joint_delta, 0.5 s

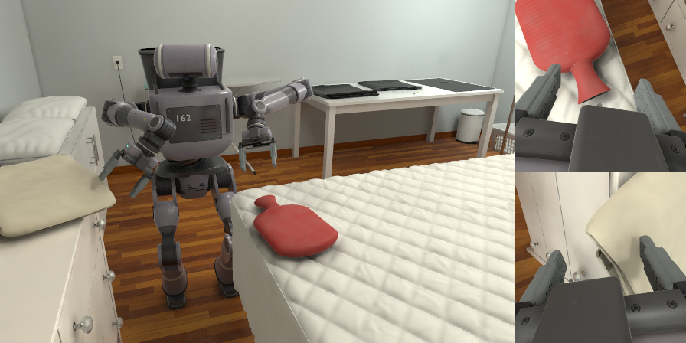R joints 106 11 -110 46 71 -103 15, 619 -292 969, 15 -68 -72, 16 -70 69, 94. L joints 115 37 -109 101 -109 55 -136, 579 143 966, 68 -17 -71, -42 -89 -20, 94. Torso joints 261. Camera 1703 -198 1418, -89 27 -38, 29 96 -1

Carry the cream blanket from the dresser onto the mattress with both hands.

R512480461506447475499500 L500500500499501500499500
